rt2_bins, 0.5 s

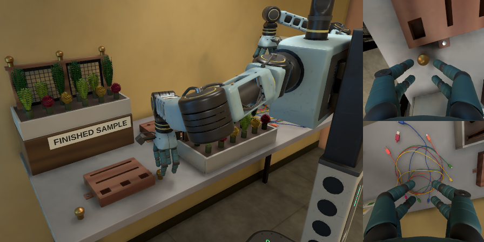R 362 -319 249, -1 1 -100, 42 91 0, 30, tips 19 -23 131, 19 23 131, -19 23 131, -19 -24 131. L 317 376 42, 0 0 -100, 90 -44 0, 36, tips 18 26 131, 19 -26 131, -19 -25 131, -19 25 131. Base. Camera -248 900 552, 63 -66 -41, -73 -69 0

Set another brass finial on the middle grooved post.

0 128 128 128 128 128 128 187 128 128 128 128 128 128 128 128 128 128 128 128 128 128 121 128 128 128 173 128 128 128 128 128 128 128 128 128 128 128 128 128 128 128
